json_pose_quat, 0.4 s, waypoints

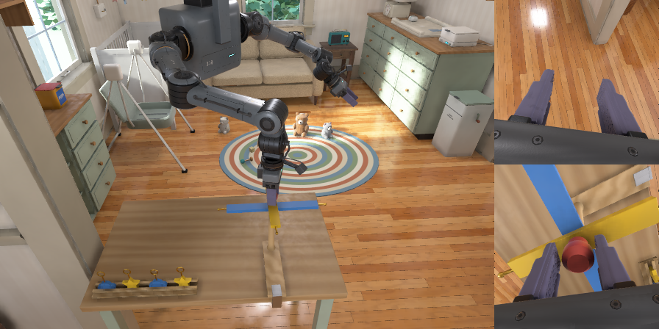R 621 -331 262, 2 1 -100, 47 -88 0, 43. L 529 425 295, 71 32 -63, 41 -91 0, 52. Base. Camera 1071 -949 937, -54 60 -58, 76 65 -3
{"right": {"position": [0.621, -0.331, 0.262], "rotation": [0.004, -0.970, -0.244, -0.012], "gripper": 0.043}, "left": {"position": [0.529, 0.425, 0.295], "rotation": [0.091, -0.884, -0.189, -0.419], "gripper": 0.052}, "base": [0.000, 0.000, 0.000]}

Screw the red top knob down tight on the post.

{"right": {"position": [0.620, -0.332, 0.262], "rotation": [-0.002, -0.900, -0.436, 0.002]}, "left": {"rotation": [0.090, -0.884, -0.189, -0.418]}}
